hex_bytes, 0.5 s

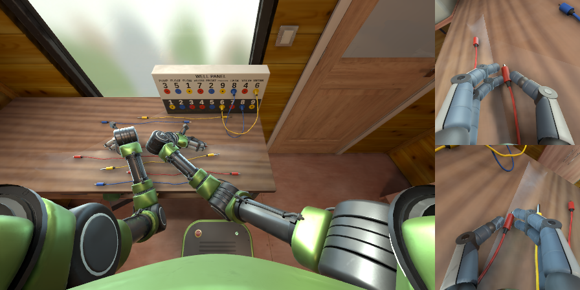R -80 621 422, 82 55 16, 42 -38 -83, 16, tips 0 -14 144, 12 18 147, -12 19 147. L -541 621 422, -84 54 1, 25 38 89, 12, tips 0 12 144, 12 -21 147, -12 -13 147. Base. Head 0 56. Camera 639, 0 83 56, 100 0 0

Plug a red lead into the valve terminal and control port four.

8007F9802800800800B8280079C814800800800800800800800800800800800800FFF80079C7D080080080080089B7A8800800800800800
